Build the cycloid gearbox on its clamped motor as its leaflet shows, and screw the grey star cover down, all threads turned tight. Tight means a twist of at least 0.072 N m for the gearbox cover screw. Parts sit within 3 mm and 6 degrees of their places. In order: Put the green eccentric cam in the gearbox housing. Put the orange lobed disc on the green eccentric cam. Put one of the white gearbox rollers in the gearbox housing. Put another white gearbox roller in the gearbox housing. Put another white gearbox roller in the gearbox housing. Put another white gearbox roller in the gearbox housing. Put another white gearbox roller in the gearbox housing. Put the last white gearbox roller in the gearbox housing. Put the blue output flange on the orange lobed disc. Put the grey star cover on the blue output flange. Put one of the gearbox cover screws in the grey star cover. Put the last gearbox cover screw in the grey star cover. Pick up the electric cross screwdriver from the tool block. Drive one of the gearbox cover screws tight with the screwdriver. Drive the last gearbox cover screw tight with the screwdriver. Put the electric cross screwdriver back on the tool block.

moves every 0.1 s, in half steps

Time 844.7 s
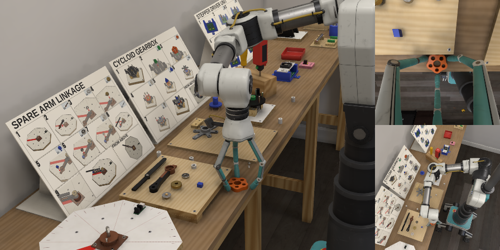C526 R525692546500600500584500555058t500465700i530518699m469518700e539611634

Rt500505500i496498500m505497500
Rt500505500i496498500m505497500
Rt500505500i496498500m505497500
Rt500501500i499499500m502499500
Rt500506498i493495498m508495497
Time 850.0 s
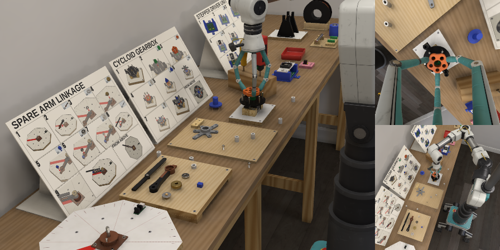C526 R547672659499600500503500600048t500469699i528516699m475515699e618595711

R504512498
R504512498
R502510498500500500500t501513497i482486494m514490496
R502510498
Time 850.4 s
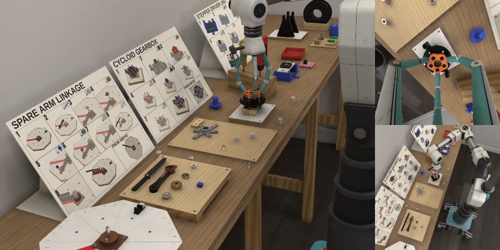C526 R548674659500600500502500600048t500469699i528516699m475515699e618596711

R500510498
R500512498e504498500
R500512496t501514497i484487495m514491496
R500510496
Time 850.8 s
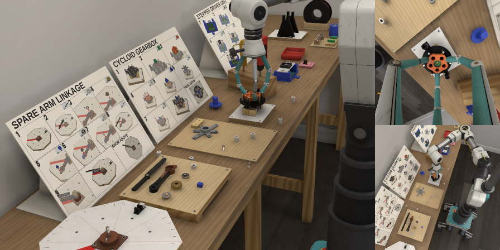C526 R548676659500600500502500600048t500469699i527516699m475514699e618596711

hold
hold
hold
hold
Rt500507499i492493498m507495499
